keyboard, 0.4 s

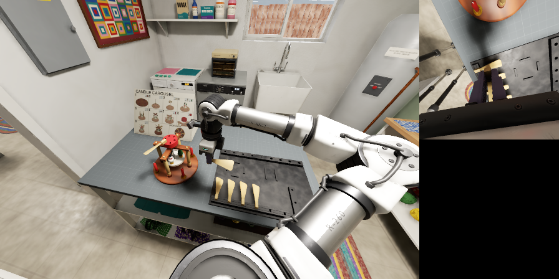R 2 421 363, -3 100 -1, 32 1 95, 11. Base. Camera 1441, 0 66 75, 100 0 0

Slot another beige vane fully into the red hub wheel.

> a87 r31 w44 e30 x11
